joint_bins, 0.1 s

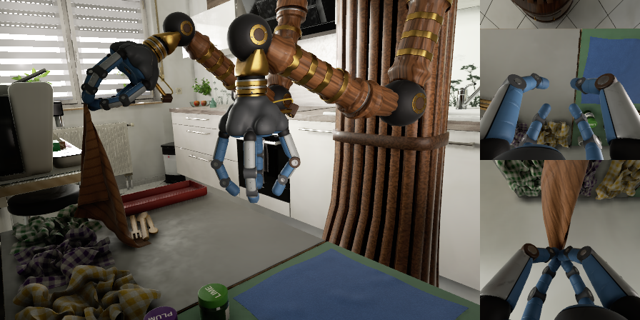R joints -17 14 10 112 -8 -71 -40, 826 -165 1088, 82 -1 -58, 42 70 58, 7, tips 0 -14 177, 7 -2 174, 1 13 175, -10 1 175. L joints -5 13 -8 103 2 -116 -32, 614 141 903, 0 0 -100, -70 71 0, 64, tips 0 42 179, 42 0 179, 0 -42 179, -42 0 179. Torso joints 493. Base. Camera 1007 630 1100, -58 -79 -22, -80 60 -5

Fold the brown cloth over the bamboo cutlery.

128 128 128 128 128 128 128 0 128 128 128 128 128 128 128 128 128 128 128 128 128 128 128 128 128 128 128 84 128 128 128 128 128 128 128 128 128 128 128 128 128 128 128 128
